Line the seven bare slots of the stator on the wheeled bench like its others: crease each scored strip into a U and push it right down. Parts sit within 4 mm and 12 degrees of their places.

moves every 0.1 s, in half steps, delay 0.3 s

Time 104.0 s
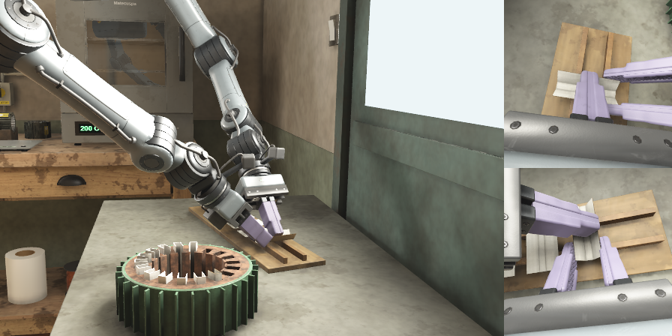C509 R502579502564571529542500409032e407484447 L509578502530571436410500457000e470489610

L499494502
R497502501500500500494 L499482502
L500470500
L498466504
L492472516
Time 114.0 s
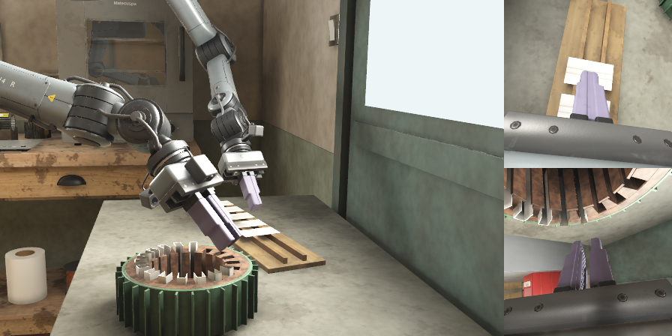C509 R490557428562571465549500587009e370494462 L498569525530571436410500457000e468485638

R500522500
R500526500500500500497
R500524500
R500518500
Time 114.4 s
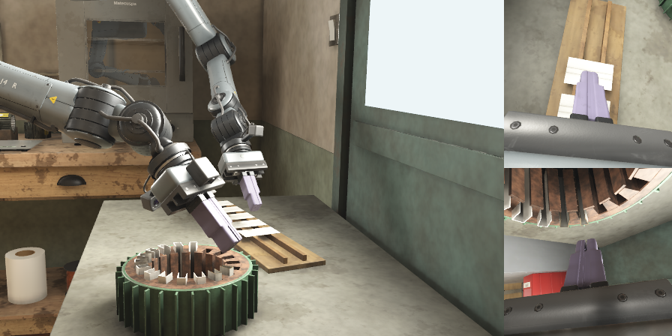C509 R491558428562571465549500587001e371495462 L498569525530571436410500457000e468485638

R500512500
hold
R500504500501500503510
R500504500501500503508
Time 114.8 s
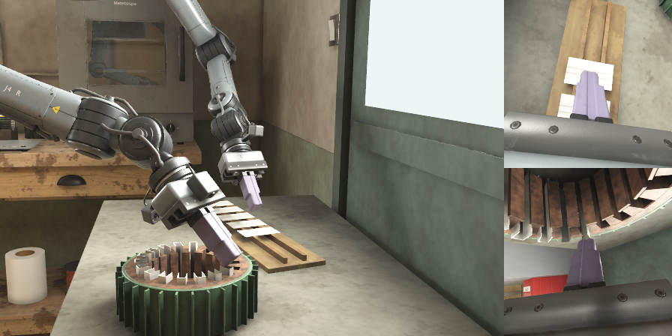C509 R491563428562571465549500587000e373495463 L498569525530571436410500457000e468485638

R500504500
R500504500500500500500
hold
hold
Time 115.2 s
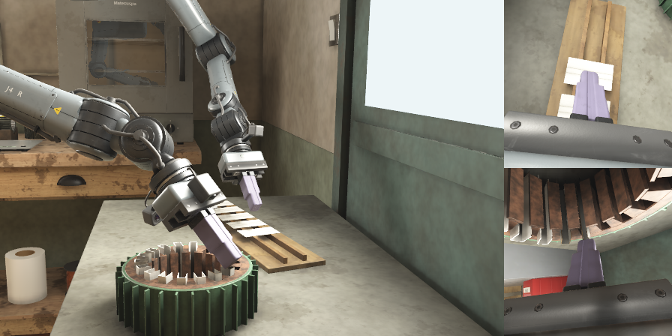C509 R491564427561571466549500587000e373495463 L498569525530571436410500457000e468485638

hold
hold
hold
R497490505
